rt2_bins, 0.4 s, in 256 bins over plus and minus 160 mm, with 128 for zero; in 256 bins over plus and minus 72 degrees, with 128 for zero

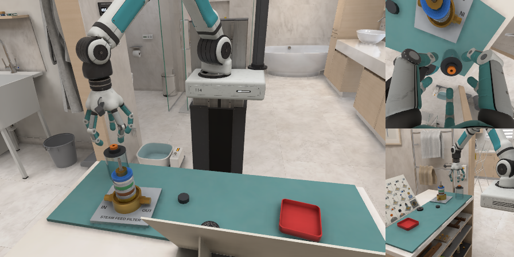R 523 -260 194, 0 0 -100, -49 -87 0, 83, tips 0 -50 146, 48 -15 146, 29 40 146, -29 40 146, -47 -15 146. Base. Camera 1131 152 553, -86 -21 -46, -22 98 -4

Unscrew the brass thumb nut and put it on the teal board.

0 181 166 144 127 128 66 120 128 128 129 128 128 128 128 128 128 128 128 128 128 128 128 128 128 128
